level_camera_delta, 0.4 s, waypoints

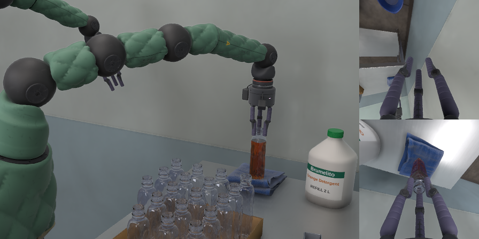R 265 439 1411, 0 100 1, -92 0 -39, 26. L -236 358 1722, 36 91 20, -25 -11 96, 32. Camera 621, 0 28 96, 100 -2 0

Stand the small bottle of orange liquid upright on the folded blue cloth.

R499501500500500500515 L500500500
